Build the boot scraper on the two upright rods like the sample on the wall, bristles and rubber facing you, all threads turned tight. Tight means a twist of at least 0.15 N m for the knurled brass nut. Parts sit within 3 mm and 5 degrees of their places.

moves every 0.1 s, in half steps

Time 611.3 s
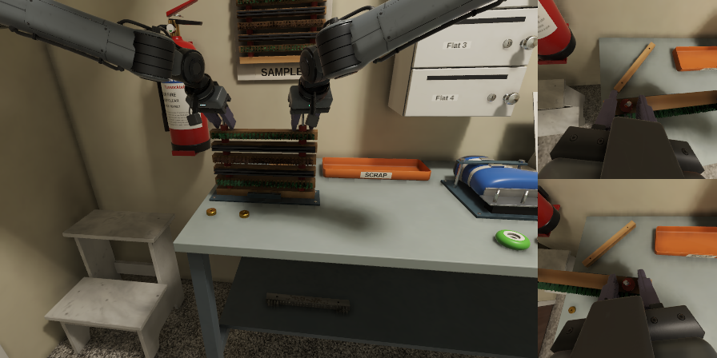C524 R520541438492575566599500512036e589465357 L467541446526574562592500462036e378469387

hold
hold
R501490483 L494494487
R503480463500498500506 L488484470500502500505
R501478443498494497500 L479474447500504500500e471476487
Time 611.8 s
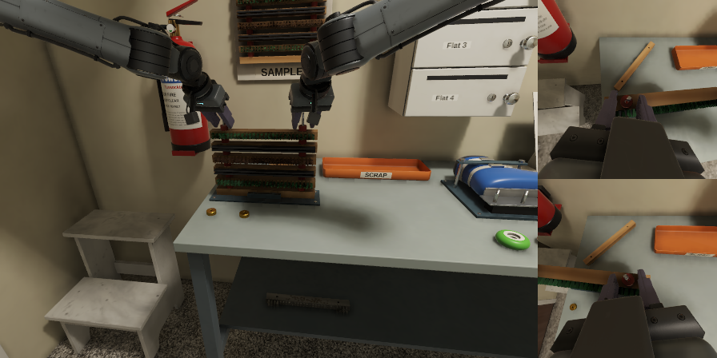C524 R521539435491575566599500513036e590463355 L466539443526575561592500461036e376467385

R491478440494488494500 L470468436500510500500
R473488448488478491500 L460470426497526499500
R458500465483468487500e500506512 L453476419497540499500
R440504494479456480500 L445488433500544500500
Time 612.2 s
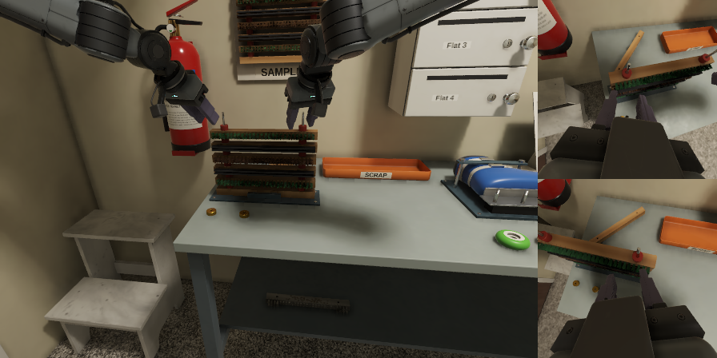C524 R515537423486581557596495529042e592461353 L458533426537575554583499445036e361455387

R434502522473450474500 L447502448502540499500
R431500552471448471500 L458508465502530499500
R433498574472446470500 L470506478503520501500
R445496590477442470500 L488504491
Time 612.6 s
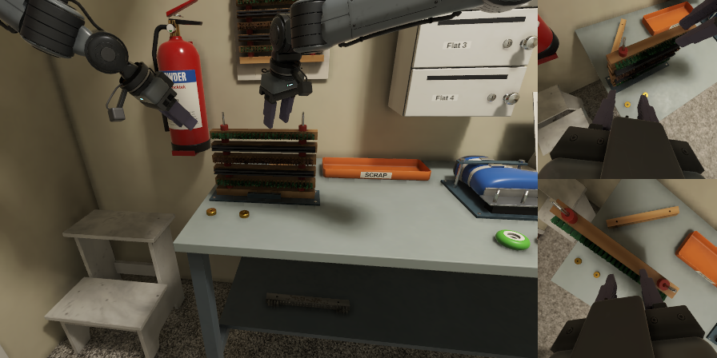C524 R501537433487593534575487565042e580473367 L448534418549574546568500427041e351442393

R459494598481438472500 L498502497500504500500
R476494594484434477500
R488496587487430482500
R500498584489426486500 L500500500
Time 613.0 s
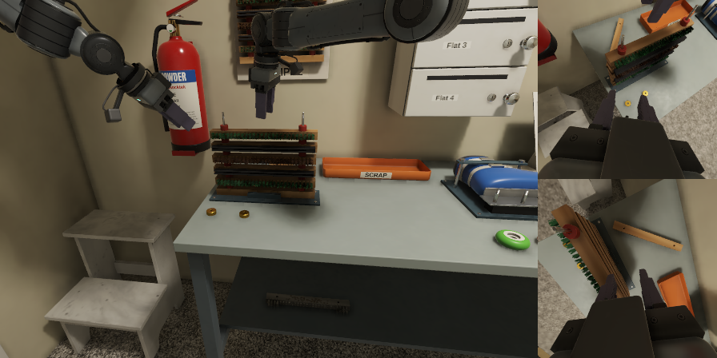C524 R494536454492598516531487594042e556481375 L448534417549574545567500426041e350442394

R510498585490426487500
R518498583491426489500
R524498581491424489500
R526498578494426490500
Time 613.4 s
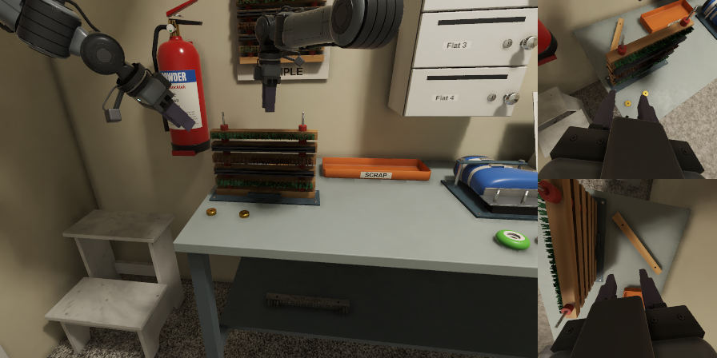C524 R498536472495600504474494596042e539482388 L448534417549574545567500426041e350442394

R525500572495434491500
R522508555496450493500
R516518537499466494500
R509520518500482496500
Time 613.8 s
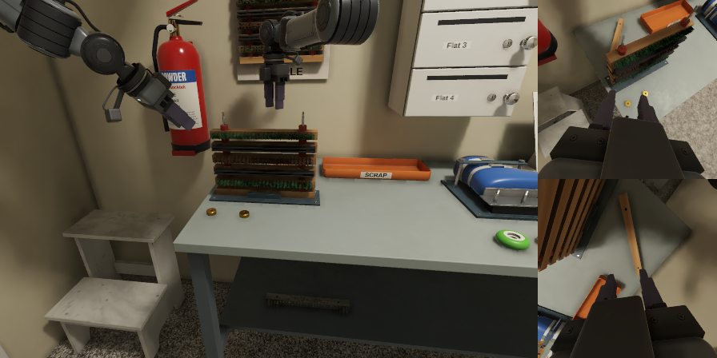C524 R503537485499600500438500579042e536480402 L448534418549574545567500426041e350442394

R504518507
R500514500500498500500
R500510500
hold
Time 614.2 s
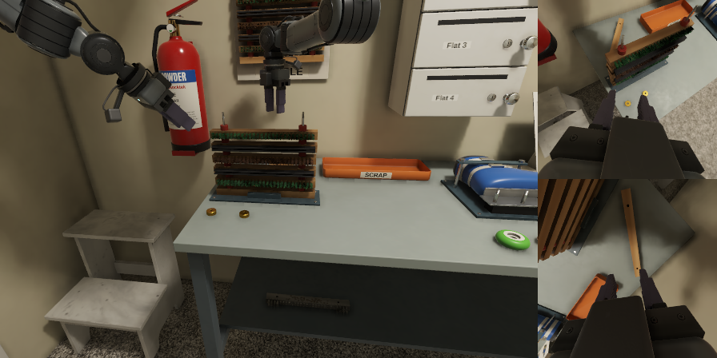C524 R503541485500600499435501576042e537480404 L448534417549574545567500426041e350442394

hold
hold
R500504500 L500504500
R500514500e501516495 L500514500e501516502
R500530500e501534495 L500530500e499532503
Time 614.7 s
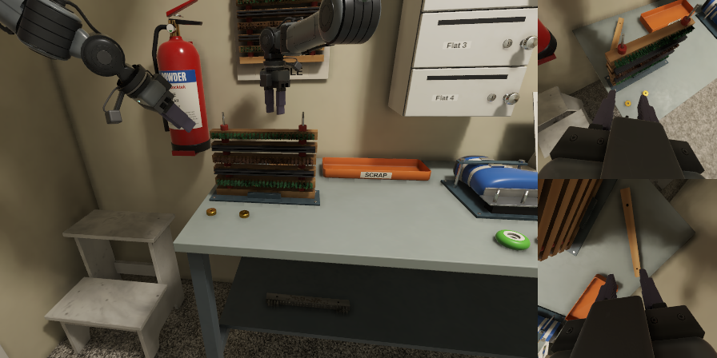C524 R503542486500600500436500576042e538481404 L448535418549574545567500426041e351443394

R501544497e502542499 L500544500e500542500
R500552500e505540501 L500552500e503546498
R501546502e503540501 L500546500e502544499
R500542500e502542499 L500542500e500542500
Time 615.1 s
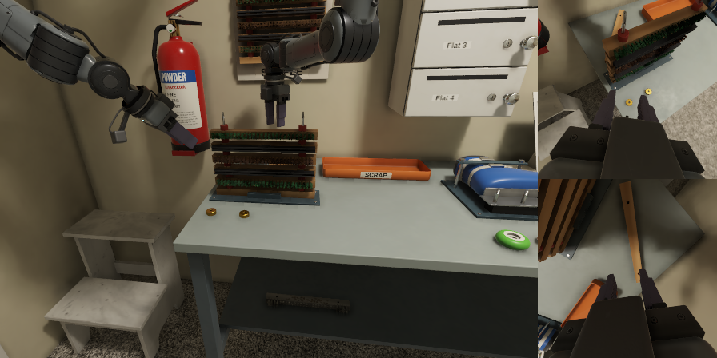C524 R503553485500600500436501576042e538490404 L448546417550574545567500426041e351453394

R498538501e500542500 L498538501e500540500
R499542498e503542501 L500542500e500542500
R500540500e502542499 L500540500e500542500
R500540500e502542499 L500540500e500542500
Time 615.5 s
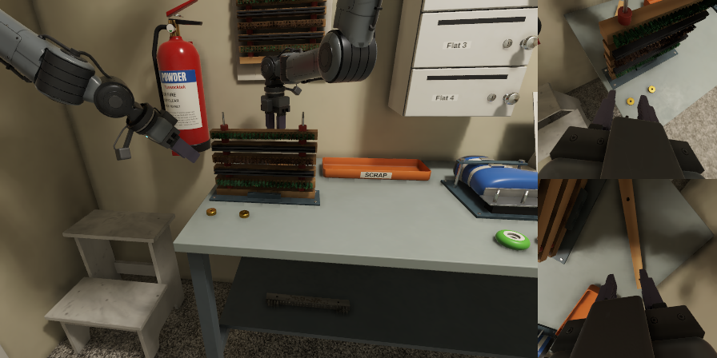C524 R503562485500600500436500576042e538499404 L448555417550574545567500426041e351462394

R498534501e499542498 L500536500e498538501
R500522500e496536498 L500524500e497530502
R500508500
hold
